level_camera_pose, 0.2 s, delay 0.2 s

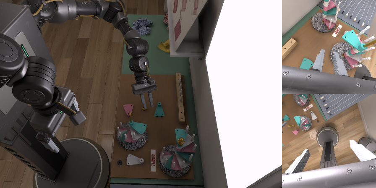R -209 565 279, 0 100 0, -29 0 -96, 110. L 29 963 597, 21 74 -63, -95 -1 -33, 24. Base. Camera 1140, -1 82 57, 100 1 0
R448641320500600500471500404110 L507741399521574437405499467024 B500500500

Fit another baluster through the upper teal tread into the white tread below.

L524747412550574456434500425024
